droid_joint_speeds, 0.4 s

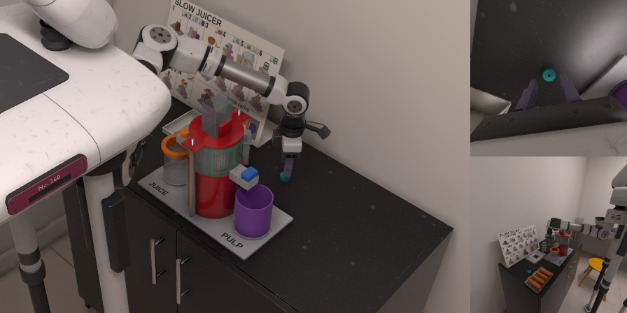R joints -36 98 109 95 83 70 -10, 767 -77 49, 0 1 -100, -73 -69 0, 45. Torso joints 671. Base. Camera -380 -844 1267, 58 48 -66, 67 -74 5

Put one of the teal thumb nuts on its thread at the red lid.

[0.03, -0.06, 0.06, -0.03, 0.06, -0.05, -0.01, 0.59, 0.000, 0.000, 0.000, 0.000]
